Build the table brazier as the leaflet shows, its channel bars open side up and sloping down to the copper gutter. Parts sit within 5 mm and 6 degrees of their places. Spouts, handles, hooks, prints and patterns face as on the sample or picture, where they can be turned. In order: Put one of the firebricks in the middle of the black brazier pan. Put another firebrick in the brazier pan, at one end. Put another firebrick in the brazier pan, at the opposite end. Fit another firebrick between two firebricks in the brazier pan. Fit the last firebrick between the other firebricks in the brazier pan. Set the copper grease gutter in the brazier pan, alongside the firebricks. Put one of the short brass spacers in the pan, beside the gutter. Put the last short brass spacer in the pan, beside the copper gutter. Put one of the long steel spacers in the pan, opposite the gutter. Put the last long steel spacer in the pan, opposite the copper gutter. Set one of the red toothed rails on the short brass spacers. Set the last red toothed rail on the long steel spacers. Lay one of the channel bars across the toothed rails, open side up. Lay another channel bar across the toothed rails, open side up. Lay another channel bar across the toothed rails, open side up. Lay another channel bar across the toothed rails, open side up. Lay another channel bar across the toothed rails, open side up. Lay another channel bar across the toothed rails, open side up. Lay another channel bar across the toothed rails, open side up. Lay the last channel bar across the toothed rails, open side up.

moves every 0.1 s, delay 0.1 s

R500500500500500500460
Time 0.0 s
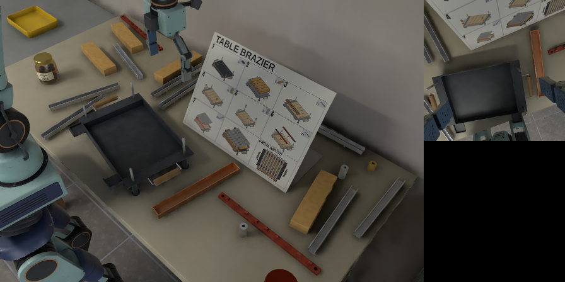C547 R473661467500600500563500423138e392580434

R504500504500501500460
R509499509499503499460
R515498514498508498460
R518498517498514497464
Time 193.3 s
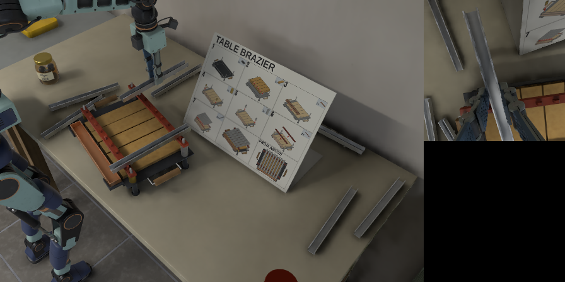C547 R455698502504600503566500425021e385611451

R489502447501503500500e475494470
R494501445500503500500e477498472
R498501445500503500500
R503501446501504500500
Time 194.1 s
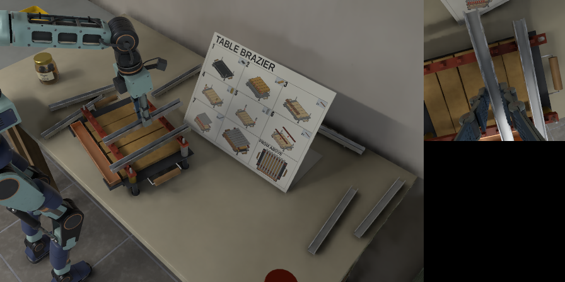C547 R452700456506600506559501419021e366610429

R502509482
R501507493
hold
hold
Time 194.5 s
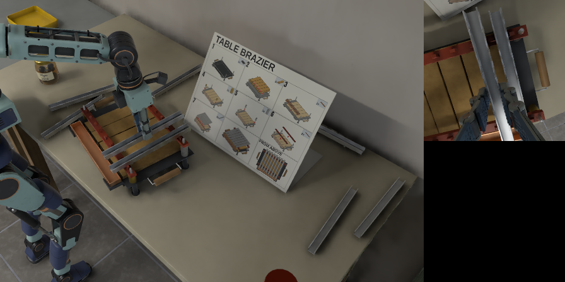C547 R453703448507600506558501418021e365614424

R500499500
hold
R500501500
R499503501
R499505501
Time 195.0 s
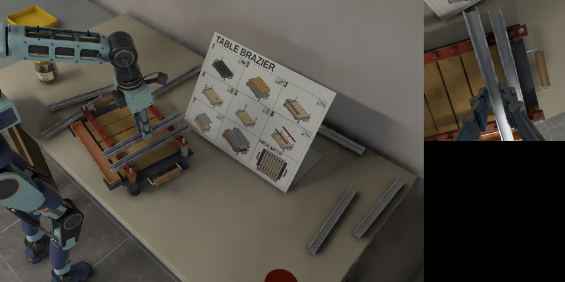C547 R453703448507600505558501418021e365614424

R500505501
R500504501
R500504500
R500504500
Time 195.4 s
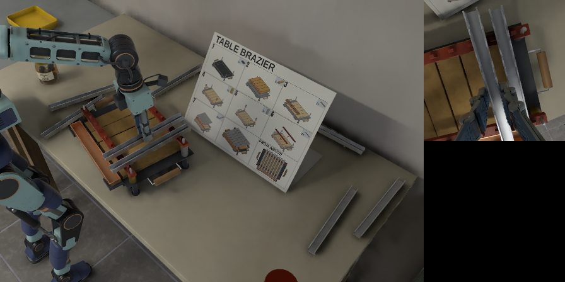C547 R453705449507600505558501419021e366614424

R500505500
R500504500
R500504499
R500504499
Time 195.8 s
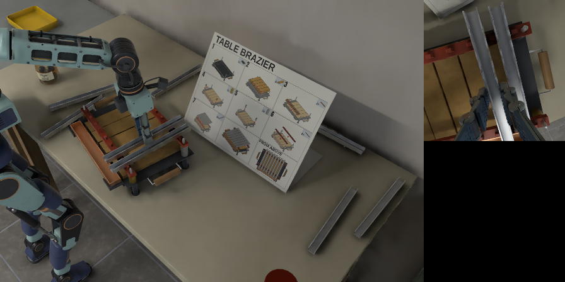C547 R453708449507600506558501419021e366615424

R500504500
R500502500
hold
hold
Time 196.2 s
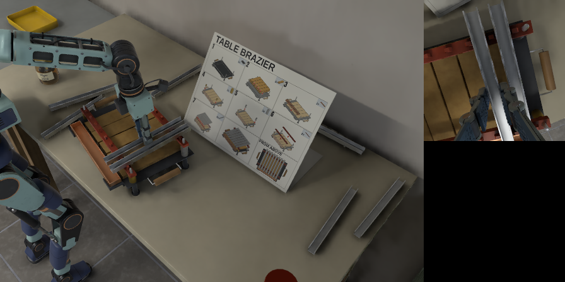C547 R453709448506600505558501419021e367616424

R500500500500500500510
R500500500500500500504
hold
hold
hold
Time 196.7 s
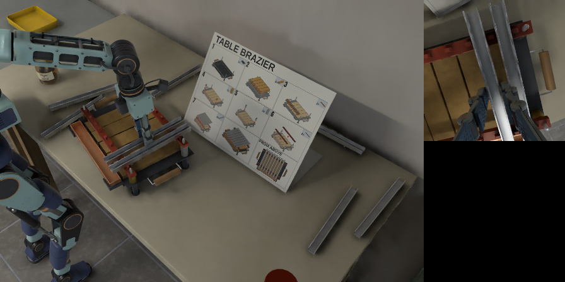C547 R453709449506600505558501419025e367616424

hold
R500493500
R500486501
R500478507e497493504
R501476516500499500520e499492507
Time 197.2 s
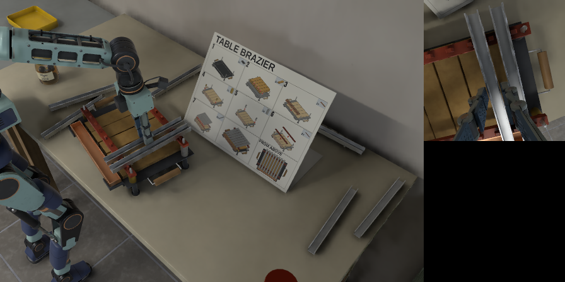C547 R453707448506600505558501418025e366614425

R502481530e506492514
R504488543499498501500e513493519
R504497549499497501500e518496521
R505502551499497501500e520499522
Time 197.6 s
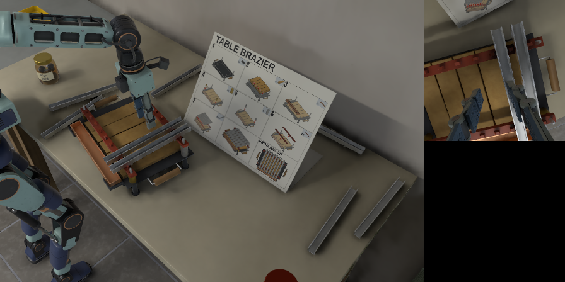C547 R454698461506600505559500419045e368611430

R504505551499497501500e521502522
R504506551499497501500e522504523
R504508550499498501500
R504508549500498501500
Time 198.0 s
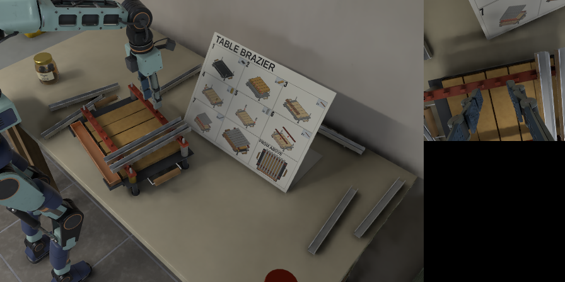C547 R456700483504600503563500422045e378611440

R504509550500497500500
R504509550499497500500
R504510549499497501500e522513529
R504511550500497501500e522516530
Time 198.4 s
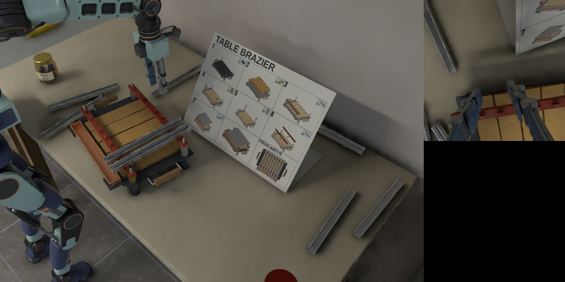C547 R458703505503600502566500425045e388614453

R504514548500497500500e520516532
R504516547499497500500e518516534
R504520547499497500500e518520535
R504525544500497500500e517522535
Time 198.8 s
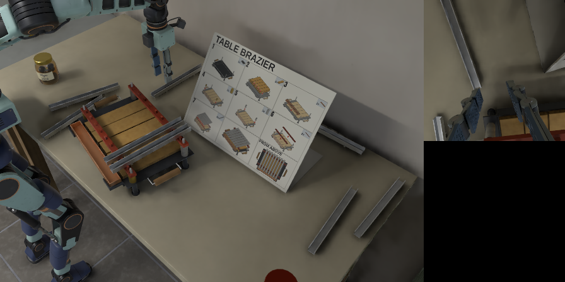C547 R460709526501600501569500428045e397622467

R503529535500498500500e513522528
R502529525500499500500
R501526514
R500519507
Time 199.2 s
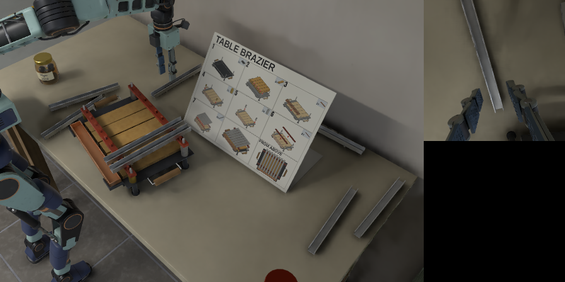C547 R462721542500600499571500430045e403631480

R500509501
R500502500
hold
hold
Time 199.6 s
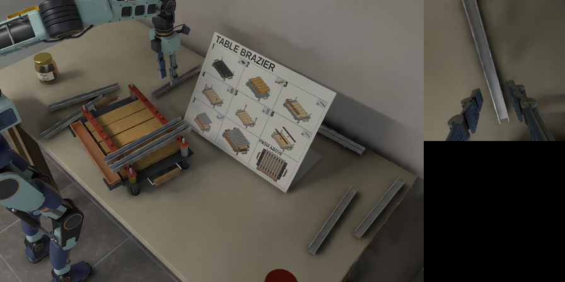C547 R462726543500600500571500430045e404634482

R505501505
R510502511
R516505518
R520508521
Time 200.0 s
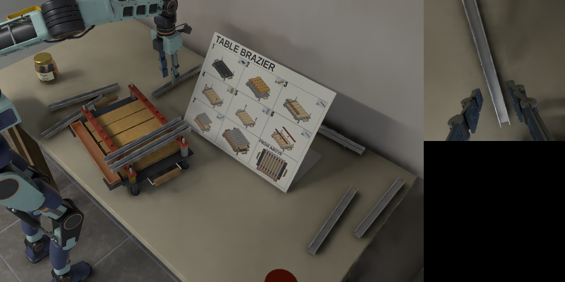C547 R464727545500600500571500430045e405636485

R517512517
R510514511
R504512504
R501509501
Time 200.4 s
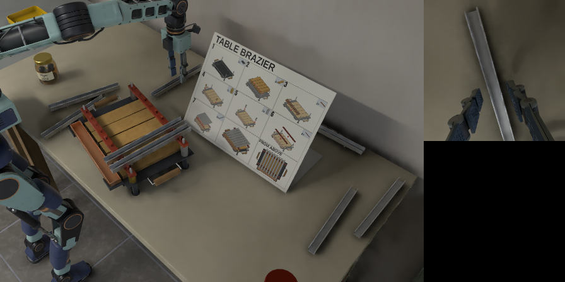C547 R471732552499600500571500430045e406645496

R501505500
hold
hold
R500500499500499500465
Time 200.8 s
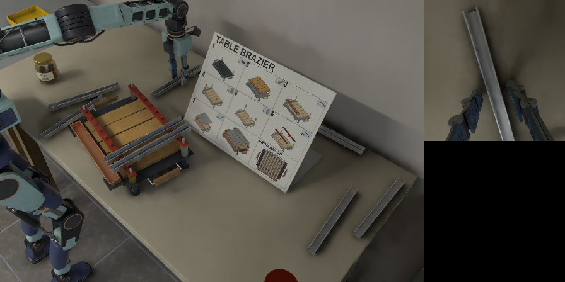C547 R471734553500600500571500430045e407646496

hold
R500500500500500500500
hold
hold
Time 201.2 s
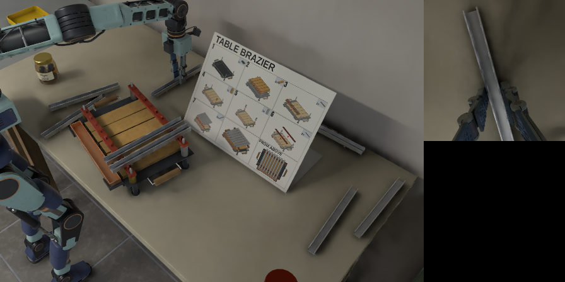C547 R471734553500600500572500430021e407646496

hold
hold
hold
R500492500
R500483500e499494497
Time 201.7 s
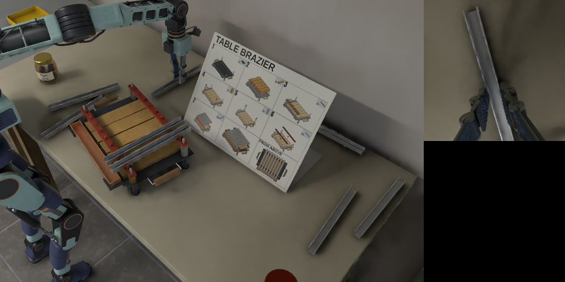C547 R471734553500600500572500430021e407646496

R500470498
R499460496
R497452492501501500500
R496449487501502499500
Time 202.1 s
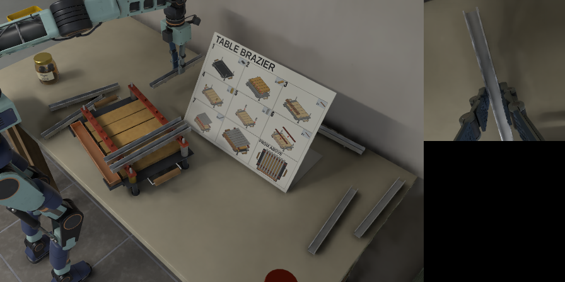C547 R471720551500600500571500430021e406640495

R496453480501503499500e492473479
R494457473
R492465466500502500500
R491471461500503500500
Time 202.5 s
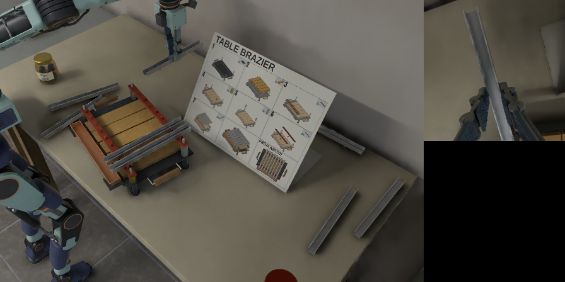C547 R468700542502600501569500428021e401627485

R490479456501503500500
R489486451501502500500e483481458
R489492450501502500500e482485458
R489497450500503500500e480486461
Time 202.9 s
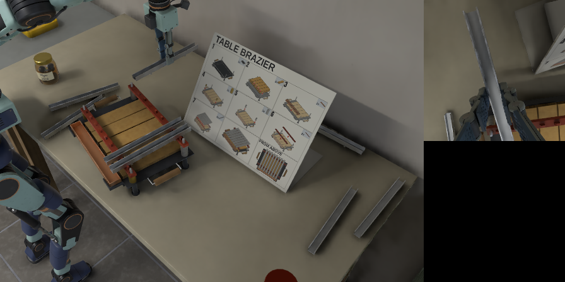C547 R464692522503600503566500425021e394616468

R489501449500503500500
R489504448501502500500
R488506449501502500500
R488507450500503500500e478495468
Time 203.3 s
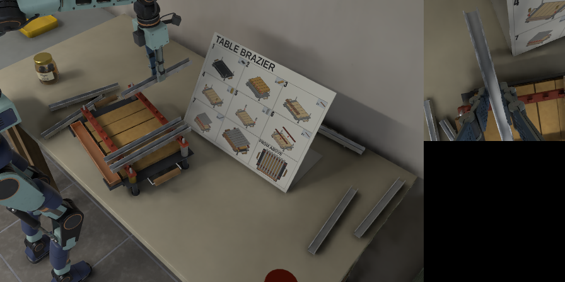C547 R458693499505600504563500423021e384610451

R488507450500503500500
R489507449501502500500
R489506449501502500500
R489506451500503499500e477500475
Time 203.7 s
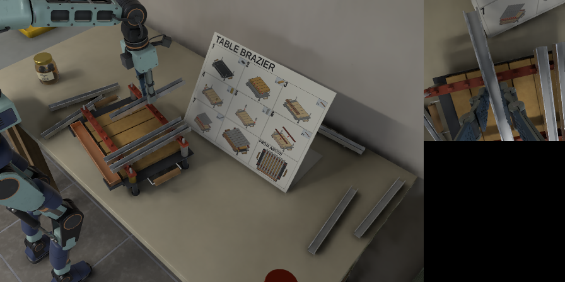C547 R453696477506600505561501420021e373608438

R489508453
R491510458500501500500
R494511471
R496511485
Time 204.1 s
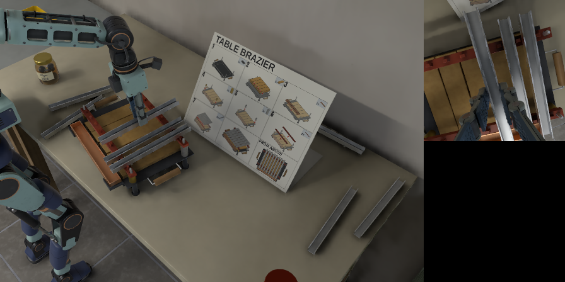C547 R449700458506600505558500419021e364609428

R498507494
hold
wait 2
R500500500
R499502501
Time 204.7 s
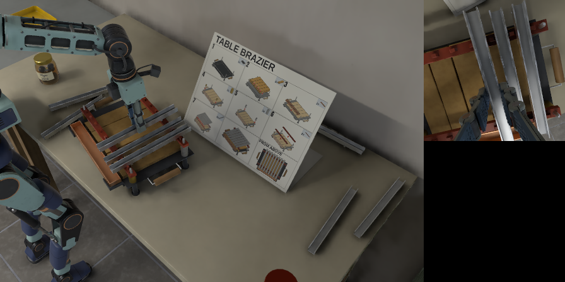C547 R448703456506600505558500419021e363610426

R499504501
R499504501500500499500
R500504500
R500504500
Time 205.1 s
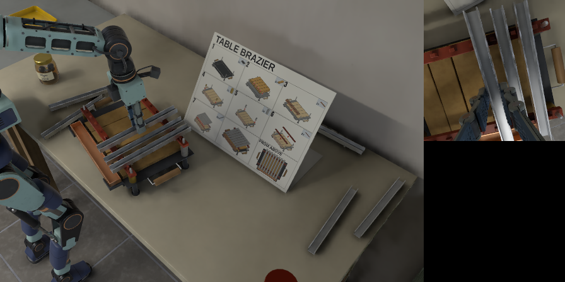C547 R448704456507600505559500419021e363610426

R500505500
R500504500
R500504500
R500505500
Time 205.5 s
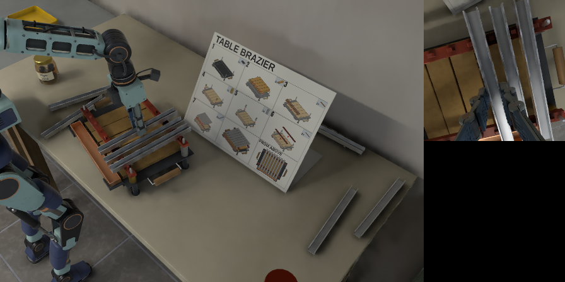C547 R448706456507600505558500419021e363610426

R500505500
R500504500
R500503500
R500502500
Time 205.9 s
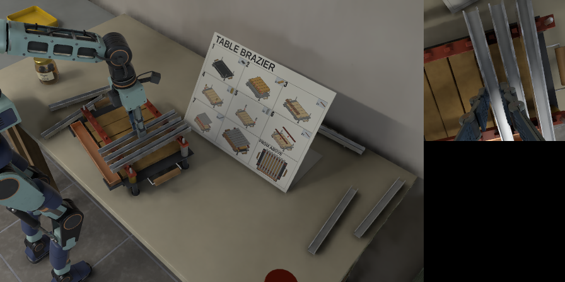C547 R448708456507600505558500419021e364611426

hold
hold
R500501500500500500510
R500501500500500500504
